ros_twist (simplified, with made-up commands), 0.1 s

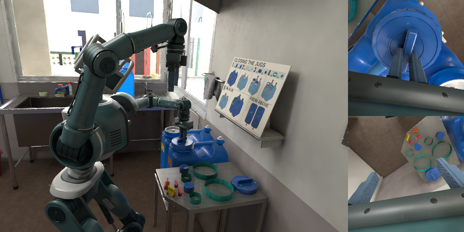R 352 -23 1316, 0 0 -100, 0 100 0, 110. L 375 367 925, 2 3 -100, -84 54 0, 13. Base. Camera 467 -880 1482, -12 94 -32, 99 14 6

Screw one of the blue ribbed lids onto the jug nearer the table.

right_twist: {linear: {x: 0.000, y: 0.000, z: 0.000}, angular: {x: 0.00, y: 0.00, z: 0.00}}
right_gripper: {position: 0.110}
left_twist: {linear: {x: -0.004, y: -0.003, z: -0.003}, angular: {x: 0.06, y: 0.03, z: -1.87}}
left_gripper: {position: 0.000}
cmd_vel: {linear: {x: 0.000, y: 0.000}, angular: {z: 0.00}}
